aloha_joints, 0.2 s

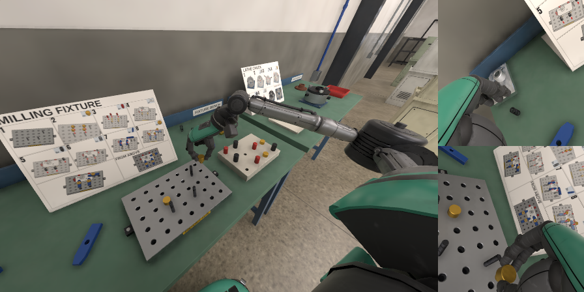R joints 71 65 -65 115 91 -61 -14, 459 -156 125, 0 0 -100, 50 87 0, 16, tips 15 31 124, 24 61 125, 6 62 125, -10 42 56, -22 42 51. L joints 119 111 -102 130 72 -71 31, 385 424 178, 1 -1 -100, -98 -17 -1, 96, tips 15 12 123, 21 -106 124, 4 -106 125, -13 -107 122, -28 -104 102. Torso joints 273. Base. Head -26 35. Camera 120 -39 476, 67 -36 -65, -44 -90 4
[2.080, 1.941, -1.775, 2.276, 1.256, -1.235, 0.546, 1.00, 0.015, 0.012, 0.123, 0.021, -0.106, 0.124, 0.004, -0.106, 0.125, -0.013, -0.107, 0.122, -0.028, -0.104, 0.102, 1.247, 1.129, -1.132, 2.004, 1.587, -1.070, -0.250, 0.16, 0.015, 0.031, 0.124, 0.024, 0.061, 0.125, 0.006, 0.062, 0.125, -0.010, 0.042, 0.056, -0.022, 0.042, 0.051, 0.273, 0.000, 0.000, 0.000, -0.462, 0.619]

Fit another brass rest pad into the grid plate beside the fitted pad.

[2.081, 1.941, -1.775, 2.275, 1.258, -1.235, 0.545, 1.00, 0.015, 0.012, 0.123, 0.021, -0.106, 0.124, 0.004, -0.106, 0.125, -0.013, -0.107, 0.122, -0.028, -0.104, 0.102, 1.295, 1.006, -1.192, 2.034, 1.470, -1.068, -0.077, 0.01, 0.017, 0.051, 0.117, 0.022, 0.050, 0.122, 0.006, 0.052, 0.121, -0.010, 0.042, 0.056, -0.021, 0.041, 0.051, 0.272, 0.000, 0.000, -0.001, -0.461, 0.618]
